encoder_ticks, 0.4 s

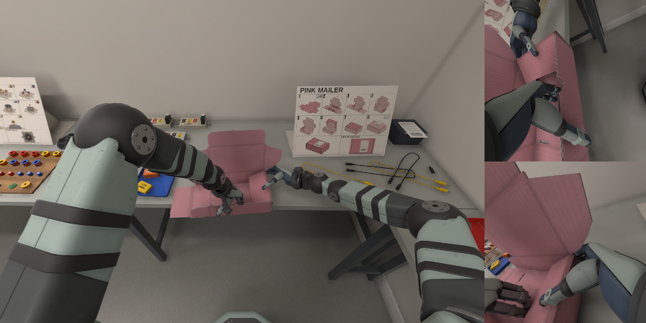R joints 77 40 66 74 -10 -21 -15, 586 -74 862, -16 93 -33, 98 10 -17, 81, tips 14 -9 103, 18 80 106, 3 90 105, -11 90 102. L joints 122 -8 16 97 -1 -8 -35, 482 42 829, -18 23 -96, -63 73 29, 81, tips 12 10 103, 18 -89 104, 4 -88 105, -11 -90 102. Torso joints 714. Base. Head 0 47. Camera 126 0 1448, 68 0 -73, 0 -100 0
2920,2500,2799,2895,1938,1806,1882,81,14,-9,103,18,80,106,3,90,105,-11,90,102,3430,1958,2236,3152,2035,1961,1645,81,12,10,103,18,-89,104,4,-88,105,-11,-90,102,714,0,0,2048,2047,2584

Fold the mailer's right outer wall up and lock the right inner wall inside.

2906,2497,2797,2882,1927,1801,1869,68,3,-4,102,17,79,106,3,90,105,-10,90,102,3467,1953,2243,3158,2045,1898,1656,81,12,11,103,18,-89,105,4,-105,102,-11,-90,102,713,0,0,2048,2048,2583
